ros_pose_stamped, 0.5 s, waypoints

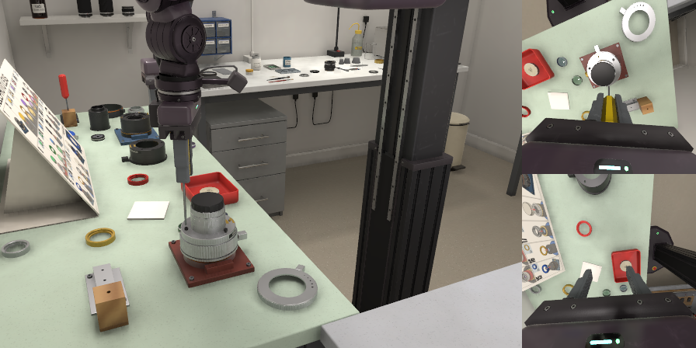R 386 -199 182, 0 0 -100, -100 1 0, 62. L 443 103 176, 0 0 -100, 42 91 0, 20. Base. Camera 611 774 471, -38 -84 -40, -91 41 1
right_pose: {position: {x: 0.3862, y: -0.1990, z: 0.1817}, orientation: {x: -0.704, y: 0.710, z: -0.002, w: 0.001}}
right_gripper: {position: 0.0622}
left_pose: {position: {x: 0.4427, y: 0.1026, z: 0.1760}, orientation: {x: 0.214, y: 0.977, z: 0.001, w: 0.000}}
left_gripper: {position: 0.0196}
base: {forward: 0.0000, left: 0.0000, turn_left: 0.000}

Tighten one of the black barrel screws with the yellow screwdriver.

right_pose: {position: {x: 0.3862, y: -0.1991, z: 0.1815}, orientation: {x: -0.704, y: 0.710, z: -0.003, w: 0.001}}
left_pose: {position: {x: 0.4417, y: 0.1014, z: 0.1752}, orientation: {x: 0.013, y: 1.000, z: 0.001, w: -0.002}}
left_gripper: {position: 0.0001}
base: {forward: -0.0002, left: -0.0002, turn_left: 0.000}
